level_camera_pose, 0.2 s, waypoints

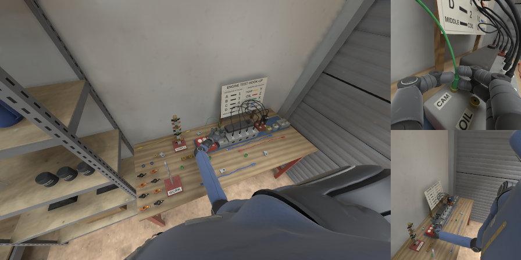R 236 918 805, 57 20 79, 82 -8 -57, 3, tips 0 -14 157, 15 10 159, -15 13 159. Base. Camera 1012, 0 75 66, 100 0 0
R559730451557520579582492443003t500500500i500500500m500500500 B500500500

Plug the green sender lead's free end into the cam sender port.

R559731451557519580582493443000t500509494i500493495m500492496 B500501500
